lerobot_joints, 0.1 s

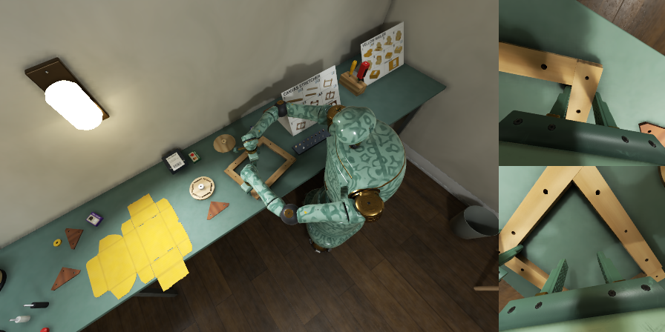R joints 90 35 -77 91 -140 117 2, 560 -181 854, 0 0 -100, 23 -97 0, 55. L joints 86 1 -79 61 -147 111 155, 580 -13 797, 1 1 -100, 74 67 1, 39. Torso joints 220. Base. Camera 519 534 1999, 5 -51 -86, -99 5 -9
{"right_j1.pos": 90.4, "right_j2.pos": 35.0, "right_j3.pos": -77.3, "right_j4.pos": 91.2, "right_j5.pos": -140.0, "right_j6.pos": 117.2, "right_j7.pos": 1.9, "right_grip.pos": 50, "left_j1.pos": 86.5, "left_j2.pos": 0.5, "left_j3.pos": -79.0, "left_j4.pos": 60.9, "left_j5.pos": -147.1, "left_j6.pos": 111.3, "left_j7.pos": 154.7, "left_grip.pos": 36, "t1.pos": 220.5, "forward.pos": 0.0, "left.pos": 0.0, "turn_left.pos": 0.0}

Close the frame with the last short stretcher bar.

{"right_j1.pos": 90.4, "right_j2.pos": 35.1, "right_j3.pos": -77.3, "right_j4.pos": 91.2, "right_j5.pos": -140.0, "right_j6.pos": 117.2, "right_j7.pos": 1.9, "right_grip.pos": 50, "left_j1.pos": 86.5, "left_j2.pos": 0.6, "left_j3.pos": -79.0, "left_j4.pos": 61.1, "left_j5.pos": -147.1, "left_j6.pos": 111.4, "left_j7.pos": 154.7, "left_grip.pos": 50, "t1.pos": 220.5, "forward.pos": 0.0, "left.pos": 0.0, "turn_left.pos": 0.0}
